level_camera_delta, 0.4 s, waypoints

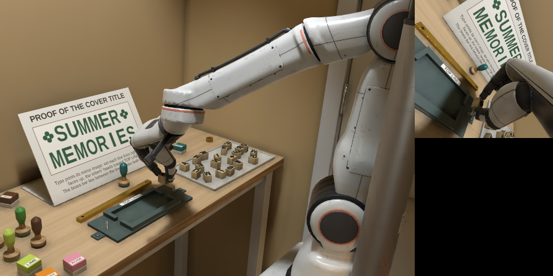R -90 499 992, 24 90 38, -78 -5 62, 9, tips 22 46 176, 22 88 178, 10 64 89, -14 60 80, -31 59 72. Base. Camera 571, 2 37 93, 100 -5 0

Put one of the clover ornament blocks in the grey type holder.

R478508478498499500491t501510497i501489497m500500500r500500500l501500500 B500500500
